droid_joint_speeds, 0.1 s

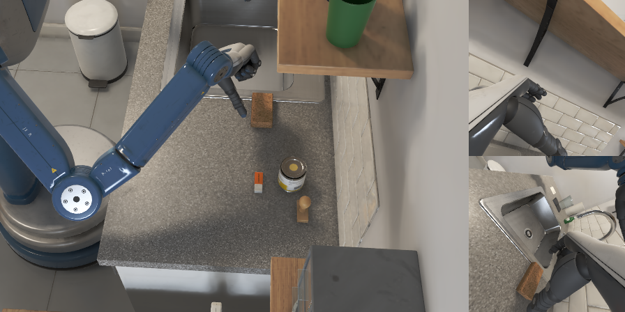R joints 38 32 -33 110 63 -78 -52, 724 -111 124, 42 -1 -91, -1 100 -1, 96, tips 22 -13 176, 21 146 177, 9 62 106, -14 57 94, -30 55 85. L joints 43 34 -37 119 23 -48 99, 798 24 386, 39 -86 -32, -91 -33 -24, 136, tips 21 15 175, 30 -148 177, 6 -149 178, -18 -150 173, -40 -147 146. Torso joints 479. Camera 727 -1107 1327, -1 54 -84, 100 5 2

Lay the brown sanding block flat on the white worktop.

[-0.07, -0.19, -0.05, -0.39, -0.13, 0.19, -0.29, 0.30, 0.000, 0.000, 0.000, 0.000, 0.000, 0.000, 0.000, 0.000, 0.000, 0.000, 0.000, 0.000, 0.000, 0.000, 0.000, 0.00, 0.00, 0.00, 0.00, 0.00, -0.01, 0.00, 0.00, 0.000, 0.000, 0.000, 0.000, 0.000, 0.000, 0.000, 0.000, 0.000, 0.000, 0.000, 0.000, 0.000, 0.000, 0.000, -0.002]
